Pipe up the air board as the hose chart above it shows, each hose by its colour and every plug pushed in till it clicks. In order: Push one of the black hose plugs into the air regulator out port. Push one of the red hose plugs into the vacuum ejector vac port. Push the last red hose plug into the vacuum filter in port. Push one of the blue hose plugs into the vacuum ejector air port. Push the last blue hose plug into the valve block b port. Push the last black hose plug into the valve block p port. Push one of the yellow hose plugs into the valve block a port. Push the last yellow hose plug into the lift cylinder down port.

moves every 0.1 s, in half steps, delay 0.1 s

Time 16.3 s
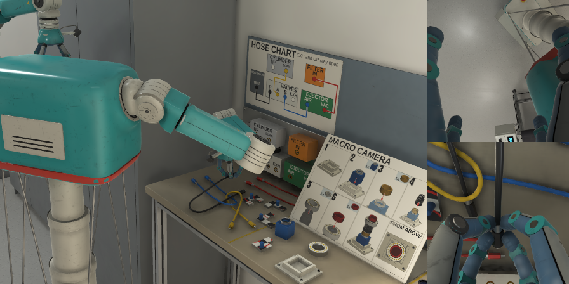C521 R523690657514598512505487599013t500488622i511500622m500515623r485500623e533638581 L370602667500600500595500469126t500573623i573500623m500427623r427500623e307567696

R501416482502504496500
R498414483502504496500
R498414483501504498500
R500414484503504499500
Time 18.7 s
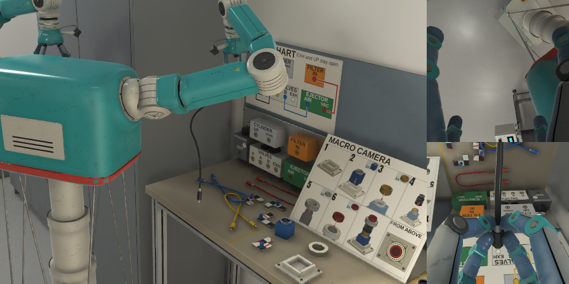C521 R524595642513597519511480597013t500488622i511500623m500515623r485500623e538578572 L370602667500600500595500469126t500573623i573500623m500427623r427500623e307568696

hold
hold
R498498499
hold
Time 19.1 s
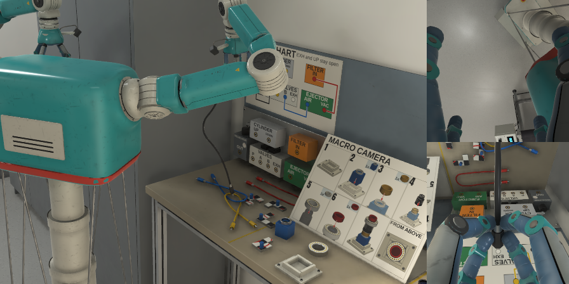C521 R524596642514597519511480597013t500488622i512500623m500515623r485500623e538578572 L370602667500600500595500469126t500573623i573500623m500427623r427500623e307568696

R500498500
hold
hold
hold
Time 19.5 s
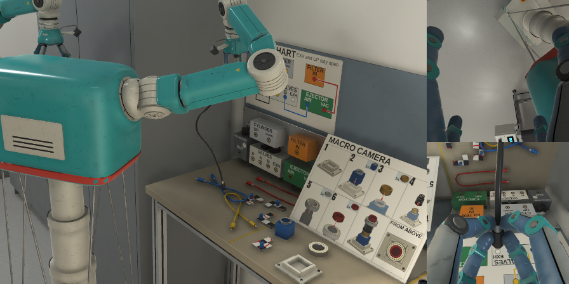C521 R524596642514597519511480597013t500488622i512500623m500515623r485500623e538578572 L370602667500600500595500469126t500573623i573500623m500427623r427500623e307568696

hold
hold
hold
hold
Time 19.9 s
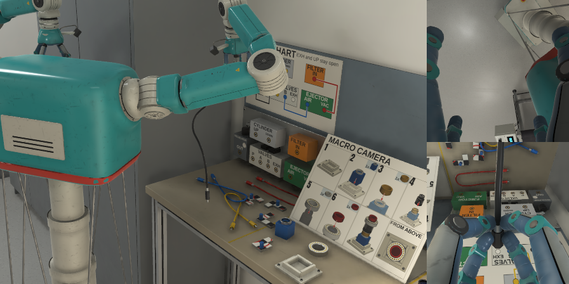C521 R524596642514597519511480597013t500488622i512500623m500515623r485500623e538578572 L370602667500600500595500469126t500573623i573500623m500427623r427500623e307568696

hold
hold
hold
hold
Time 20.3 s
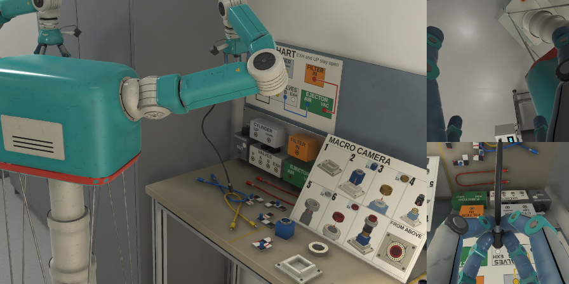C521 R524596642514597519511480597013t500488622i512500623m500515623r485500623e538578572 L370602667500600500595500469126t500573623i573500623m500427623r427500623e307568696

hold
hold
hold
hold
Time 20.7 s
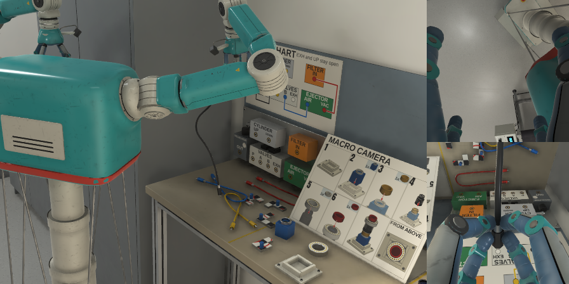C521 R524596642514597519511480597013t500488622i512500623m500515623r485500623e538578572 L370602667500600500595500469126t500573623i573500623m500427623r427500623e307568696

hold
hold
hold
hold
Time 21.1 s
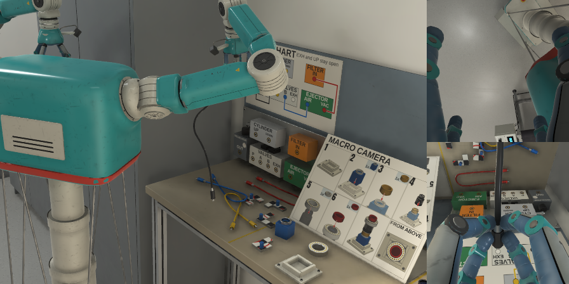C521 R524596642514597519511480597013t500488622i512500623m500515623r485500623e538578572 L370602667500600500595500469126t500573623i573500623m500427623r427500623e307568696

hold
hold
hold
hold
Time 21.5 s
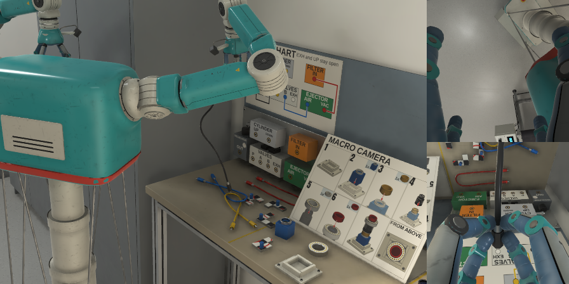C521 R524596642514597519511480597013t500488622i512500623m500515623r485500623e538578572 L370602667500600500595500469126t500573623i573500623m500427623r427500623e307568696

hold
hold
hold
hold
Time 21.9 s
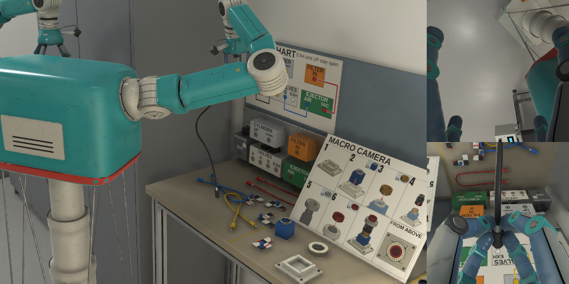C521 R524596642514597519511480597013t500488622i512500623m500515623r485500623e538578572 L370602667500600500595500469126t500573623i573500623m500427623r427500623e307568696

hold
hold
hold
hold
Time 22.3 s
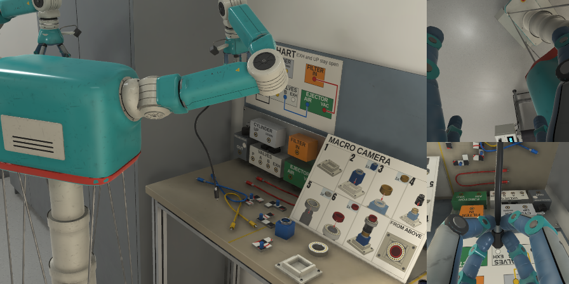C521 R524596642514597519511480597013t500488622i512500623m500515623r485500623e538578572 L370602667500600500595500469126t500573623i573500623m500427623r427500623e307568696

hold
hold
hold
hold
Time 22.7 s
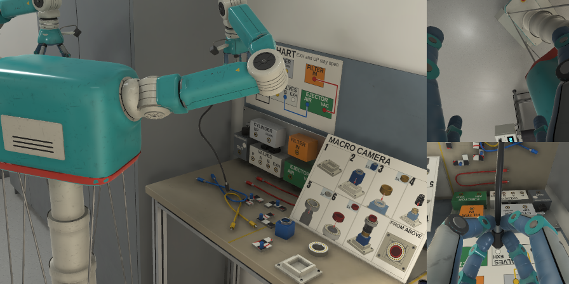C521 R524596642514597519511480597013t500488622i512500623m500515623r485500623e538578572 L370602667500600500595500469126t500573623i573500623m500427623r427500623e307568696

hold
hold
hold
hold
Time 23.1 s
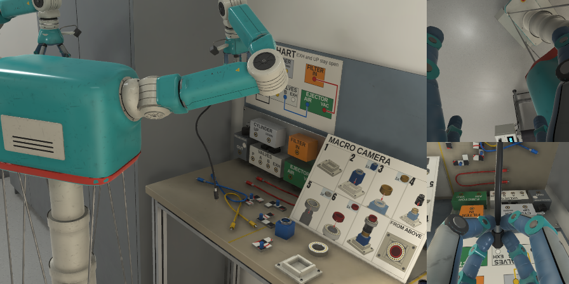C521 R524596642514597519511480597013t500488622i512500623m500515623r485500623e538578572 L370602667500600500595500469126t500573623i573500623m500427623r427500623e307568696

hold
hold
hold
hold
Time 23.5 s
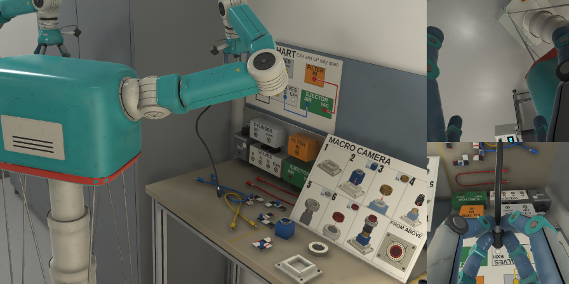C521 R524596642514597519511480597013t500488622i512500623m500515623r485500623e538578572 L370602667500600500595500469126t500573623i573500623m500427623r427500623e307568696

hold
hold
R484498509
R465498522e509510546
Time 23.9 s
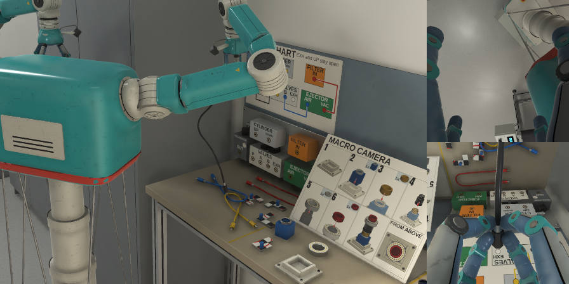C521 R524596642514597519511480597013t500488622i512500623m500515623r485500623e538578572 L370602667500600500595500469126t500573623i573500623m500427623r427500623e307568696

R445500538499500497500e507504570
R429502550e500494587
R422510555496500498500e494486590
R424520554496500498500e486478584
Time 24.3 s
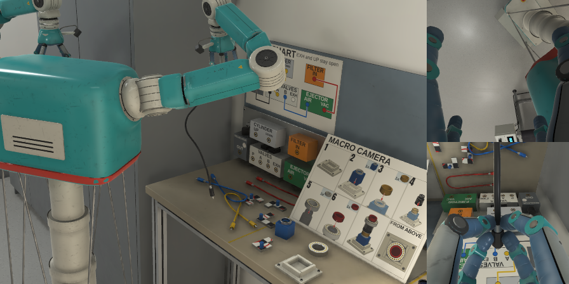C521 R511597652515597518511481597013t500488622i512500623m500515623r485500623e539579587 L370602667500600500595500469126t500573623i573500623m500427623r427500623e307568696

R436544549e484480562
R452568542498500499500e489492544
R472582535496500498500t500510494i484500490m500482490r518500490e496512537
R487588532m500481490r519500489e499526531
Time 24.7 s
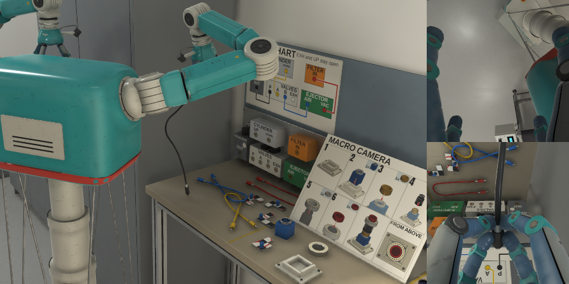C521 R499608662517597515511483598013t500488622i512500623m500515623r485500623e536575601 L370601667500600500595500469126t500573623i573500623m500427623r427500623e307567696

R498592533
R506590535500498500500
R514586537
R519586540
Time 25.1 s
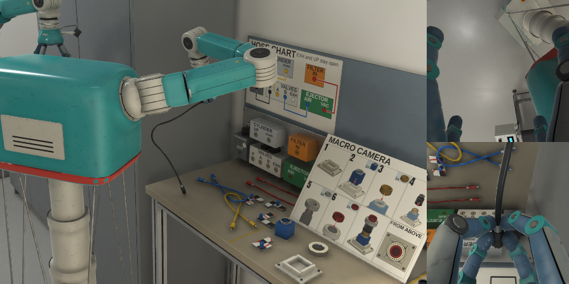C521 R499629670517598514511484598012t500489622i511500622m500515623r485500623e536583608 L370602667500600500595500469126t500573623i573500623m500427623r427500623e307567696

R521584544
R521584544
R522584542
R522584542
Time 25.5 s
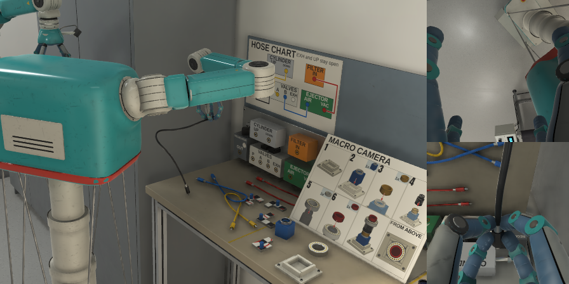C521 R504648680518598513510485598012t500489622i511500622m500515623r485500623e536593613 L370602667500600500595500469126t500573623i573500623m500427623r427500623e307567696

R522584542
R522584542
R521584544
R521584544502500501500
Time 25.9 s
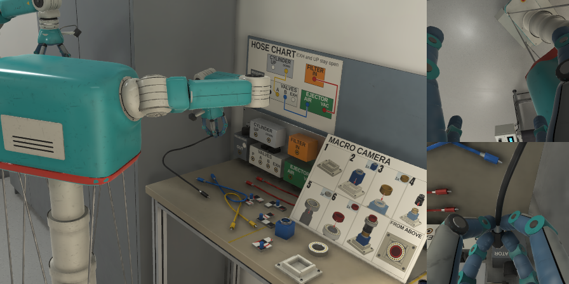C521 R510667689518597513510484598012t500489622i511500622m500515623r485500623e534603618 L370602667500600500595500469126t500573623i573500623m500427623r427500623e307567696

R521584544
R522582542
R522572539
R523558533
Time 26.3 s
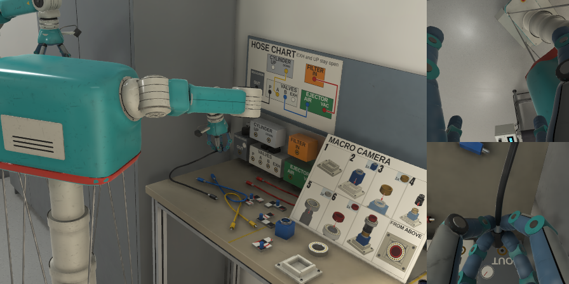C521 R515685699518598514511484598012t500489622i511500622m500515623r485500623e529614624 L370602667500600500595500469126t500573623i573500623m500427623r427500623e307567696

R522538526500500500500
R521522521
R516506513
R510498508
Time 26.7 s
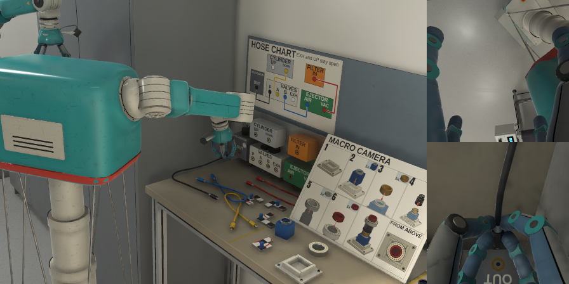C521 R520693704518598513511485598012t500489622i511500622m500515623r485500623e524620629 L370602667500600500595500469126t500573623i573500623m500427623r427500623e307567696

hold
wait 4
R501496498
hold
hold
